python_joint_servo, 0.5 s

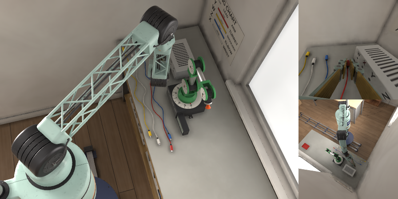R joints 57 76 103 -38 -55 2, 674 -681 58, 78 -28 -55, -35 -94 -1, 13. Torso joints 351. Base. Camera -437 -209 1718, 44 -17 -88, -28 -96 5
arm.servo_j([0.995, 1.323, 1.795, -0.656, -0.964, 0.032])
arm.gripper.move(0.013)
torso.move(0.351)
base.move(0.000, 0.000, 0.000)

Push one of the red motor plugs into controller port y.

arm.servo_j([0.855, 1.278, 1.946, -0.116, -1.070, -0.011])
arm.gripper.move(0.000)
